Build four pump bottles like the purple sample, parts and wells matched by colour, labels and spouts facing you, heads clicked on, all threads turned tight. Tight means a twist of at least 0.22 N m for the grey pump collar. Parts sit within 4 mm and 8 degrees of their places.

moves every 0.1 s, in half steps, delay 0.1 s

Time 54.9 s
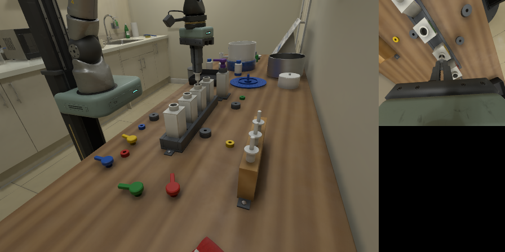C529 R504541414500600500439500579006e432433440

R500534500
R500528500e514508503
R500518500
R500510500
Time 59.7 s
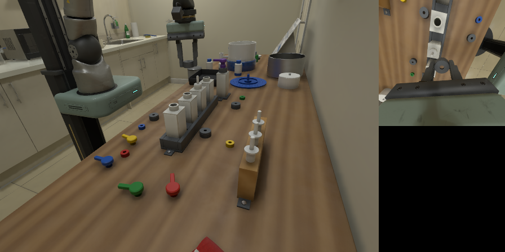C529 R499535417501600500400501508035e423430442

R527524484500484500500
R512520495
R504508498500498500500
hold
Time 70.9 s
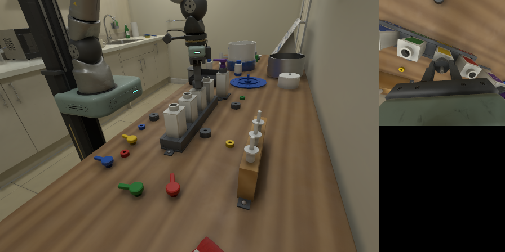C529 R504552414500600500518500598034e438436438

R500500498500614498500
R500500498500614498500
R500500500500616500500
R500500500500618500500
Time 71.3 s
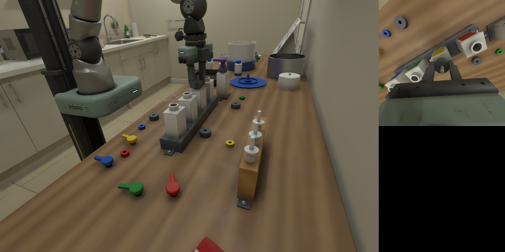C529 R504552414500600500587499549034e440436442

R500500500500616500500
R500500500500616500500
R500500500500616500500
R500502500500616500500
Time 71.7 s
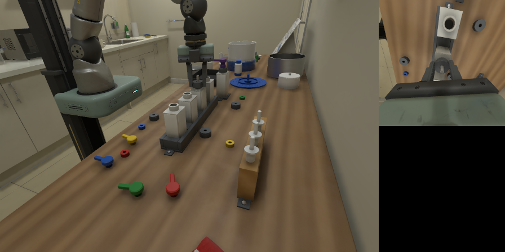C529 R504552414501600500596500473034e441436446

R500502500500616500500
R500500500500616500500
R500500500500616500500
R500500500500616500500
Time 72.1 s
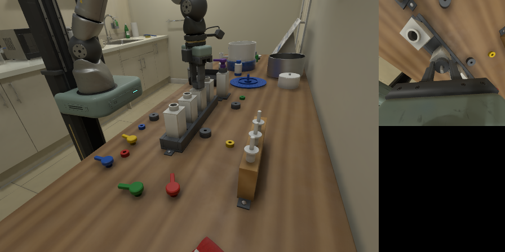C529 R504552414500600500540500409034e444437452

R500500500500614500500e517510537
R500500500500616500500
R500500500500590500500e517512535
R500500500500542500500
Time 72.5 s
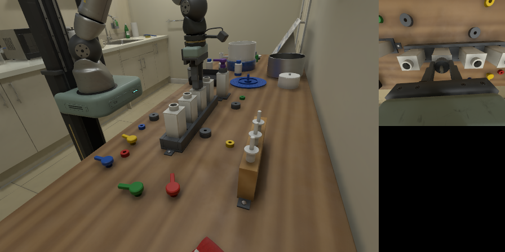C529 R504552414500600500457500410034e447439459

hold
hold
R500500500500500500522
hold
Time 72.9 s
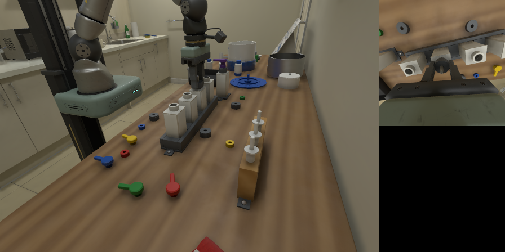C529 R504552414500600500448500414034e448440462

hold
hold
R500500500500492498500
R500500500500450500500
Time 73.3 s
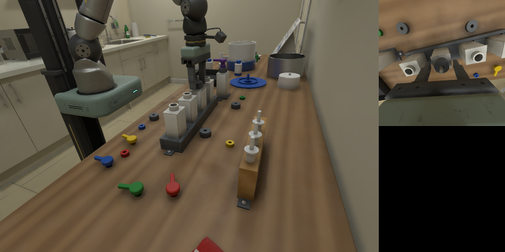C529 R504552414501600500450500413056e448440461

R500500500500406500500
R500500500500388500500
R500500500500386500500
R500500500500384500500
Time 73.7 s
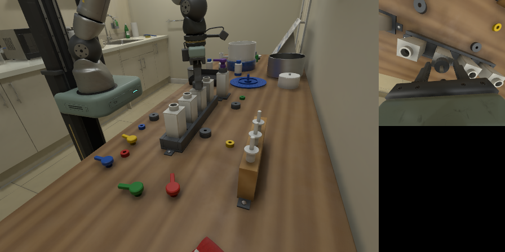C529 R504552414500600500515500401056e446438457

R500500500500384500500
R500500500500384500500
R500500500498384500500
R500500500500386500500
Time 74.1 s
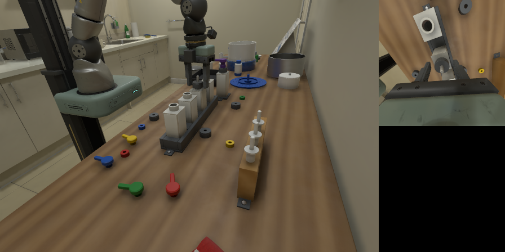C529 R504552414500600500591499459056e443437449

R500500502500384500500
R500500500500384500500
R500500500500384500500
R500500500500384500500
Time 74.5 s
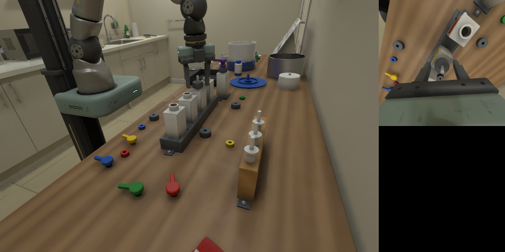C529 R504552414501600500589499545056e440436444

R500500500498386500500
R500500500498386500500
R500500500500384500500
R500500500500384500500
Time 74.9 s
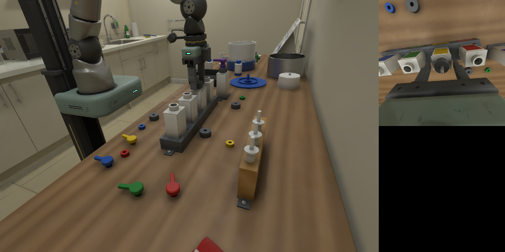C529 R504552414501600500533500594056e439436440

R500500500500384500500
R500500500498384500500
R500500500498384500500
R500500500500384502500
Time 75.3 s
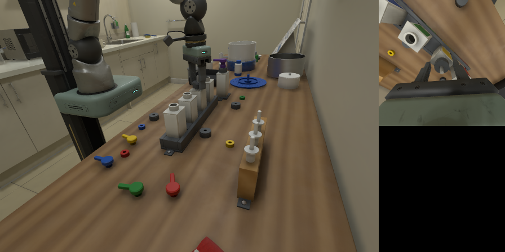C529 R504552414501600500439501579056e437436434

R500500498500384502500
R500500500500384500500
R500500502500384500500
R500500500500384500500
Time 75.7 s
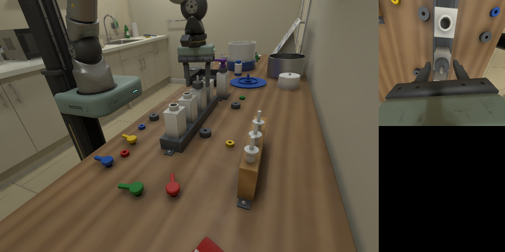C529 R504552414500600500400500502056e435437428

R500500498500384500500
R500500500498384500500
R500502500500384500500
R500500500500386500500
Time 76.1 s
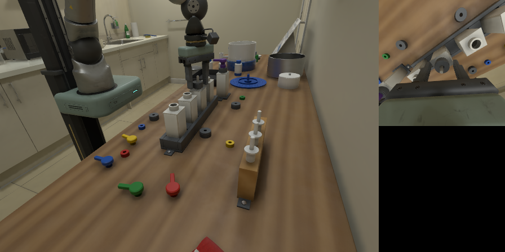C529 R504552414500600499427500432056e434437424

R500500500500394500473
R500500502500434500500e489510471
R500500500500476500500
hold
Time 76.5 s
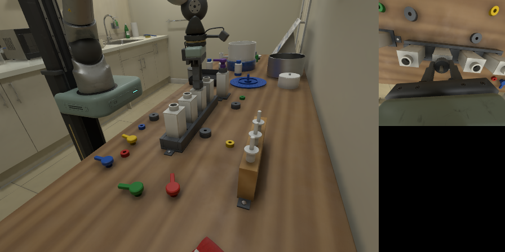C529 R504552414500600500481500402035e432439417

R500500500500508500500
R500500500500550500493
R500500500500592500500
R500500500500610500500
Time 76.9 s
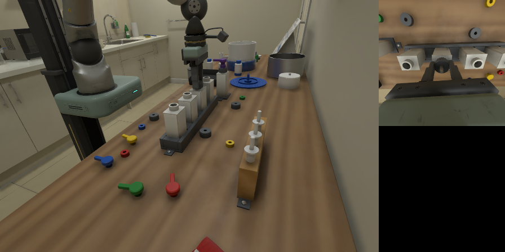C529 R504552414500600500448500415035e432439420

R500500500500612500500
R500500500500612500500
R500500500500612500500
R500500500500614500500
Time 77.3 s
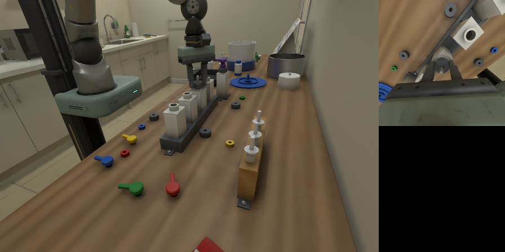C529 R504552414500600500404500473035e434438424

R500500500500614500500
R500500500500612500500
R500500500500612500500
R500500500500612500500
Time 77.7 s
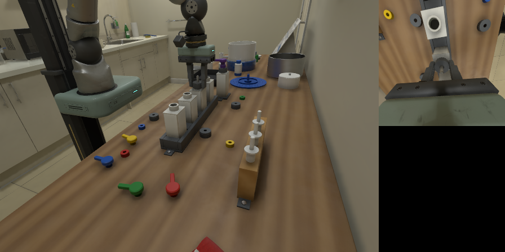C529 R504553414500600500423500564035e436436431

R500500500500614498500
R500500500502614498500
R500500500502612500500
R502500500500612500500
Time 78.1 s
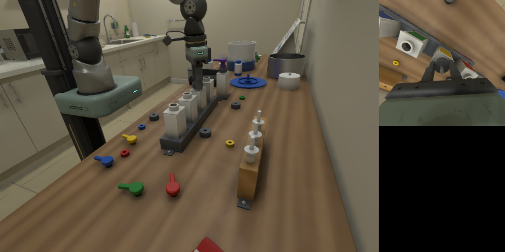C529 R504553414500600500499500600035e438436436

R500500500500612500500
R500500500500614498500
R500500500500612498500
R502500500500612500500
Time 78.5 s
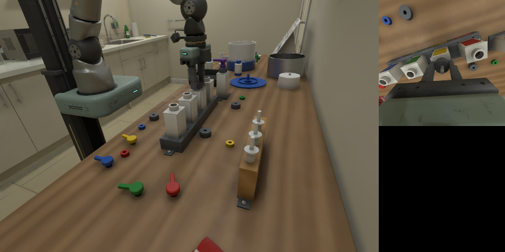C529 R504553414500600500575500566035e440436441

R502500500500614500500
R500502500500614498500
R500502500500612498500
R500500500500612498500
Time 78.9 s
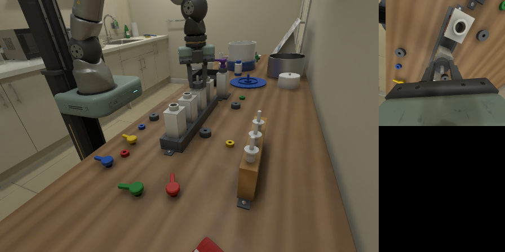C529 R504553414500600500600500496035e441436445

R500500500500614498500
R500500500500614498500
R502500500500612500500
R502500500500612500500
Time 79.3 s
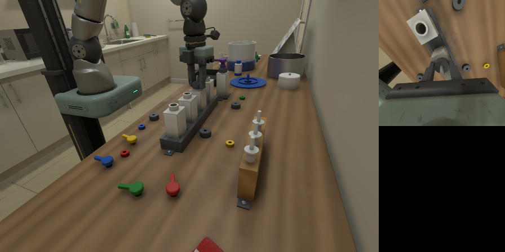C529 R504553414500600500554500416035e444438451

R500502500500612498500
R500500500500602498500
R500500500500584500500
R500500500500552500500
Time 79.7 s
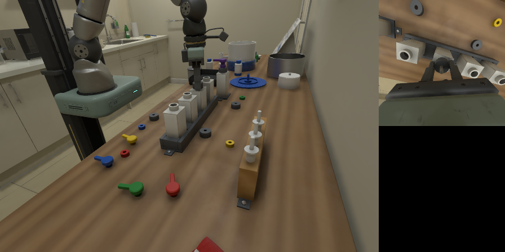C529 R504553414501600500489500401035e446438456

hold
hold
hold
R500500500500504500514
